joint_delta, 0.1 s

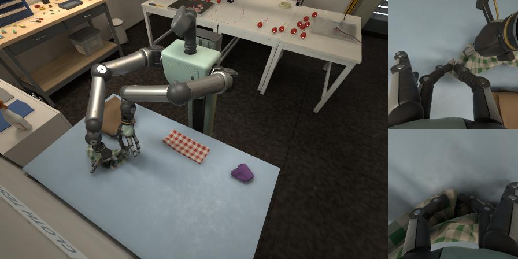R joints 101 21 -129 66 -48 23 -170, 698 -183 819, 13 16 -98, 68 -73 -3, 21, tips 0 -20 145, 23 100 131, 0 18 146, -23 101 130. L joints 111 -11 -109 82 -74 -8 -83, 599 -113 947, 53 4 -85, 8 -100 0, 0, tips 0 9 146, 23 -90 139, 0 -8 148, -23 -80 144. Torso joints 670. Base. Camera 874 486 1824, -52 -30 -80, -49 87 0

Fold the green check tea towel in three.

R497498499496502501499501t500501500i500503497m500500501r500500500 L500500500499500500499500t500491496i500500500m500512495r500500500 B500500500
